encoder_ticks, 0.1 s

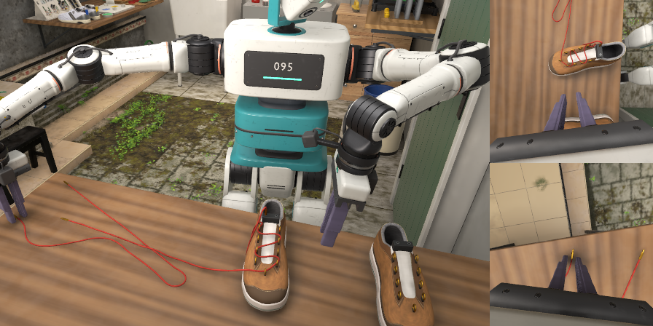R joints 93 70 -114 47 -74 75 91, 425 -669 16, 0 0 -100, -89 45 0, 20. L joints 111 27 -110 78 -64 78 136, 539 122 167, 0 -14 -99, -100 0 0, 24. Torso joints 318. Base. Camera 1118 31 695, -83 -11 -54, -14 99 1
3101,2850,746,2588,1205,2898,3086,20,3306,2352,798,2933,1315,2940,3599,24,318,0,0,2048

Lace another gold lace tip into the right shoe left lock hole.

3142,2872,749,2635,1173,2926,3105,20,3306,2352,798,2934,1315,2940,3599,24,318,0,0,2048
